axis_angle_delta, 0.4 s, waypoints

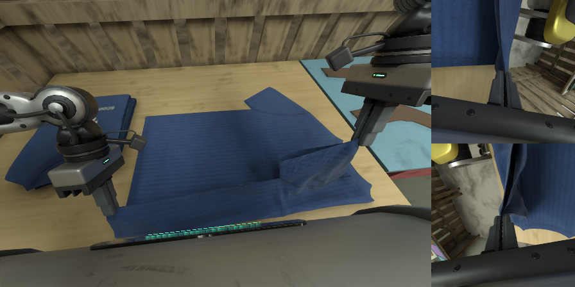R 234 -293 992, -47 -1 -88, 88 0 -47, 2. L 182 209 882, -61 0 -79, -79 -1 61, 2. Base. Head -6 57. Camera 109 -7 1210, 54 -5 -84, -10 -99 0

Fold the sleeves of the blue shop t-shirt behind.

right position: -2.3 -0.2 1.3; rotation: 0.03 -1.00 0.01 2.9; gripper: 0.0
left position: -0.7 0.0 0.5; rotation: -0.02 -0.99 -0.11 1.2; gripper: 0.0
base: 0.0 0.0 0.0
head: 0.0 -0.1
